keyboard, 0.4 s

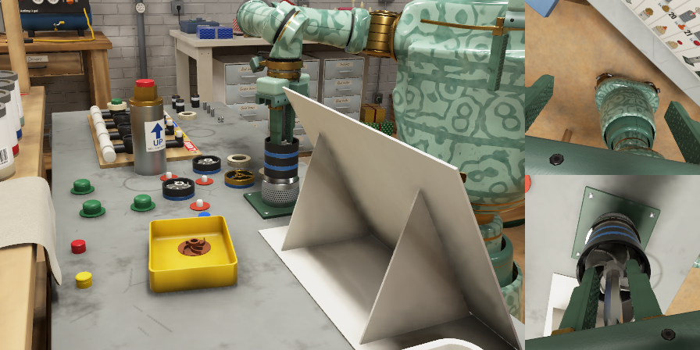R 42 287 960, 0 100 0, 63 0 77, 27. L 366 124 658, 0 100 0, -76 0 65, 110. Base. Camera 430, 1 36 93, 100 -1 0

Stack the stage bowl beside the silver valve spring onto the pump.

R> r67
